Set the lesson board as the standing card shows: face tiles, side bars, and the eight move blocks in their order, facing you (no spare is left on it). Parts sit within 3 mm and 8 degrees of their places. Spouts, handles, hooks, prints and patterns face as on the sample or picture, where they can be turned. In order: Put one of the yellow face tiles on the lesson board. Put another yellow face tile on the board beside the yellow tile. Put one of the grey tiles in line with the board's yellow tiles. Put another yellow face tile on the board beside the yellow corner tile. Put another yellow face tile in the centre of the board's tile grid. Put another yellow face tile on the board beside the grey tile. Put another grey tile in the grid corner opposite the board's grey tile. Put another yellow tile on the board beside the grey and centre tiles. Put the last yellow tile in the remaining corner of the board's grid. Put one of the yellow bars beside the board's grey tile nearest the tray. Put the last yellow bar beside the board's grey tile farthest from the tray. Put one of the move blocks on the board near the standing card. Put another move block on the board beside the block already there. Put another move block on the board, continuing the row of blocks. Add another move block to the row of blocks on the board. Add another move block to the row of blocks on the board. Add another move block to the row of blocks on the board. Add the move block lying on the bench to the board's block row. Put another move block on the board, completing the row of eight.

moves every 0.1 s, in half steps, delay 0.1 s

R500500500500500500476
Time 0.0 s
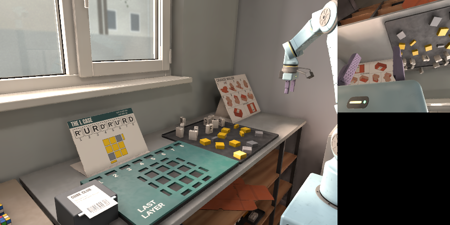C516 R641554528500600500433500426072e637477450

R496504504
R488510507500502500500
R473522517500506500500
R459536526500508500500
R446552537500510500500
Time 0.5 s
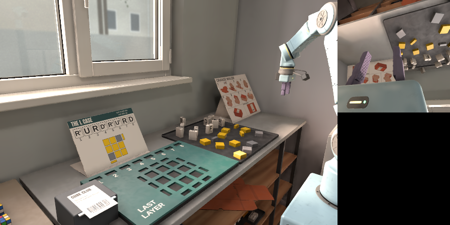C516 R635558531500600500430500428048e635479454

R431562544500512500500
R425568550500514500500
R425570550500516500500
R425574550500516500500
R427576546502514500500
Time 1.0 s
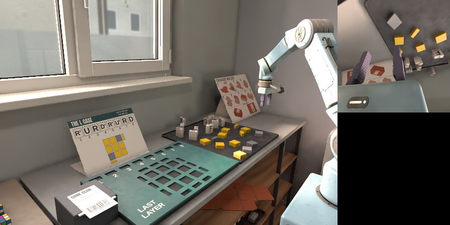C516 R617575543500600499422499437048e627489467

R436582540502512502500
R442588537500510502500
R456586530500508500500
R473576519502506500500
R485556509
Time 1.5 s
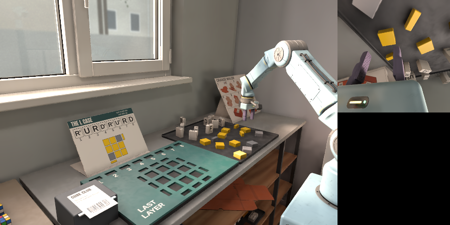C516 R601600553500600500416500446048e616508482

R494538504500502500500
R498520502
hold
hold
hold
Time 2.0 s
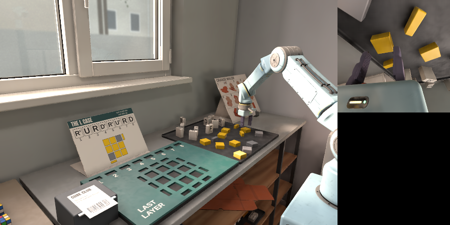C516 R600605553500600499416500446048e615512484

hold
R502510496
R502518494500498500500
R502522496
R502520498
R502516500
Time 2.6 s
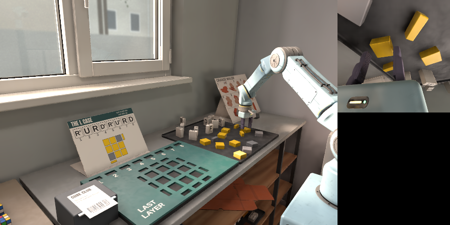C516 R601609552500600500416500446048e615513485

R502508502
R502502502
hold
R500500500500500500460
R500500500500500500460
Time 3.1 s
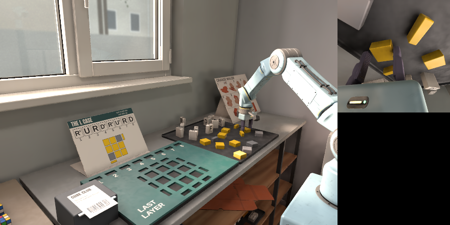C516 R601611553500600499416500446048e615514486

R500500500500500500460
R500500500500500500462
hold
hold
hold
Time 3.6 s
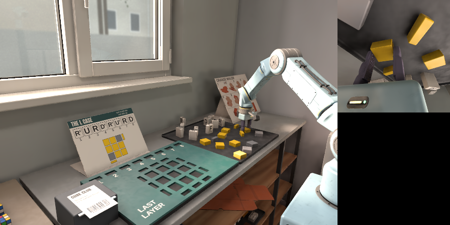C516 R601611553500600499416499446037e615514486

hold
R500486500
R498472496
R481458479
R460454458500498500500
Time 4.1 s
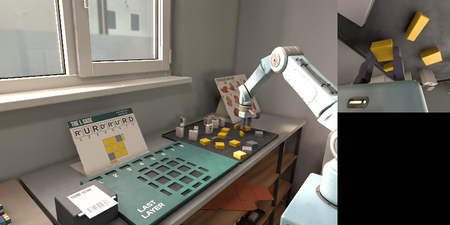C516 R600605551500600500416499446037e614510483

R436460434500496500500
R420474417500494500500
R411488411500494500500
R409492407498494500500
R411498407498494500500
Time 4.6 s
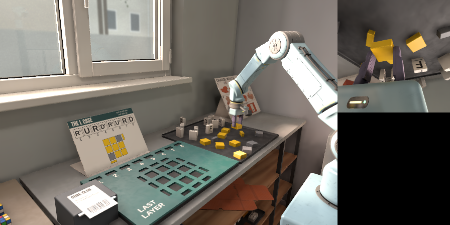C516 R579599529500600500419500442037e604497469

R411498407500494500500
R413500409500494500500
R411500407500494500500
R411500409500494500500
R413500411500494500500
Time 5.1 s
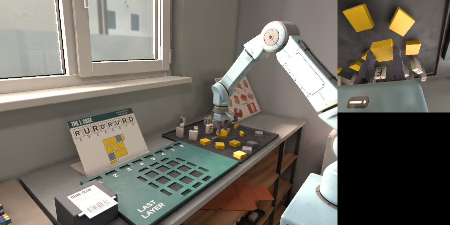C516 R557598505500600500422500438037e594492457

R413500409500494500500
R411500409498494500500
R411500407498494500500
R413500409500494500500
R413500409500494502500
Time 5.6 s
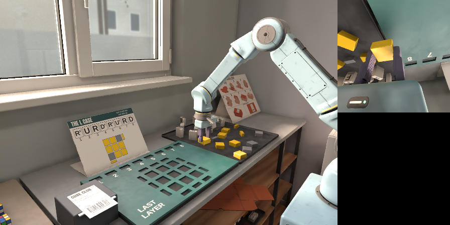C516 R531598478500600500426500433037e579492441

R409500409500494502500
R411500409500494500500
R411500407500494500500
R411502409500496500500
R411502409500496500500
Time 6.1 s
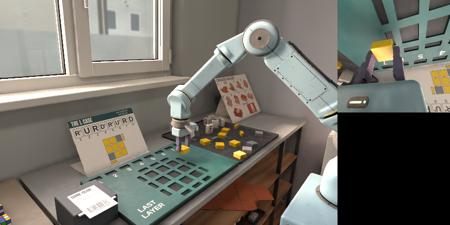C516 R506598452500600500429500429037e566496427

R411504409500494500500
R415506411500494502500
R422512422500494502500
R436516434
R460518458498498500500
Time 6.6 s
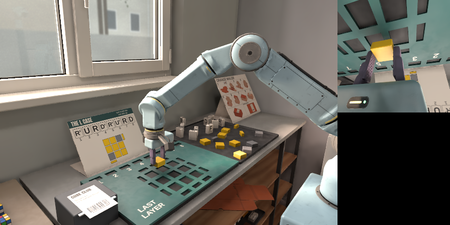C516 R485601429500600500433500426037e554507416

R483518481
R494512496
hold
hold
hold
R502504500
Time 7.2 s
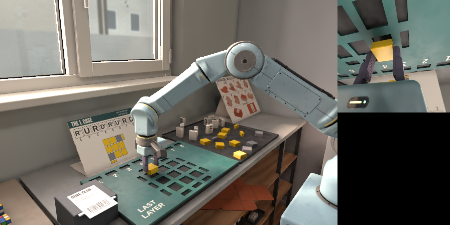C516 R482604427500600499433499426037e552510415

R504506500502498500500
R504508500
R504508500
R502512500
R500514500
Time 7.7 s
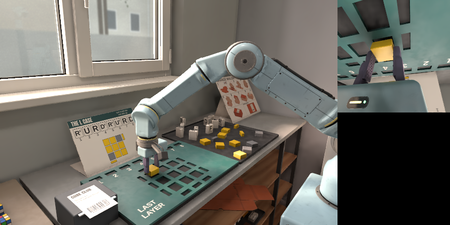C516 R483606427500600500434500425037e551510415

R500512500
R500508500
R500504500
hold
hold
R500502500500500500510
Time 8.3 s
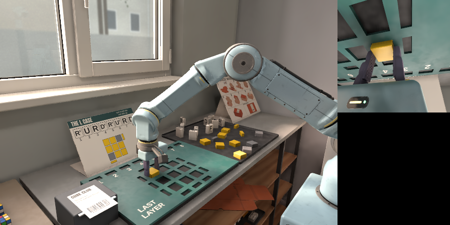C516 R483608427500600500434500425037e551511415

R500502500500500500505
hold
hold
hold
hold
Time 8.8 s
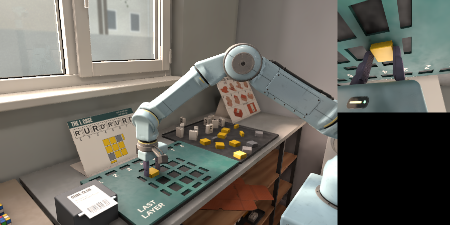C516 R483608426500600500434500425042e551511415

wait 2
R500486500
R500472502
R511458517500502500500
R528454538500504500500
R548464569500508500500
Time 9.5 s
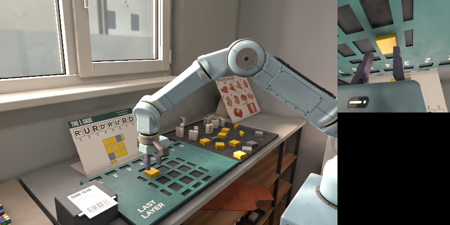C516 R486600431500600500432500426042e555506416

R563482590500510500500
R572492604500510500500
R574494604500512500506
R572498602500512500500
R572500602500510498500
